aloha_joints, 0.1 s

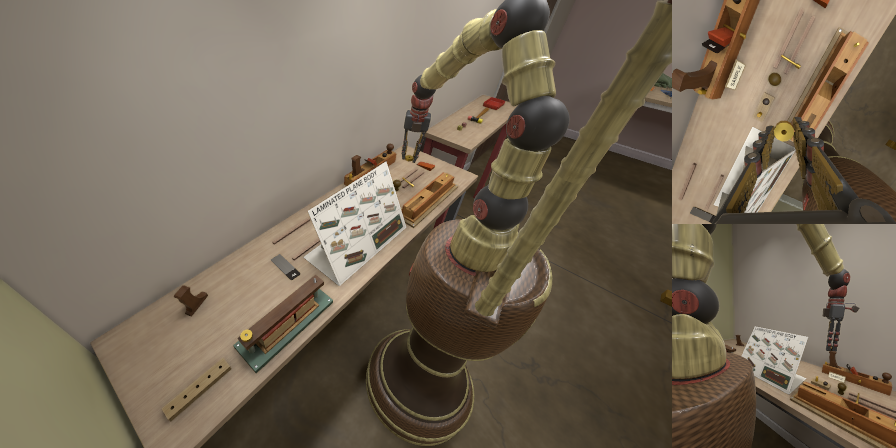R joints 45 3 32 98 -1 46 -152, 392 -365 254, 1 -2 -100, -95 -30 0, 30. Torso joints 348. Base. Camera 105 758 914, 35 -63 -69, -86 -51 2
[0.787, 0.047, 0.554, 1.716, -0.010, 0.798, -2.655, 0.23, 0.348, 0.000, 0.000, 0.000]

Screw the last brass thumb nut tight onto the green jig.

[0.726, -0.062, 0.566, 1.827, -0.006, 0.798, -2.641, 0.17, 0.348, 0.000, 0.000, 0.000]
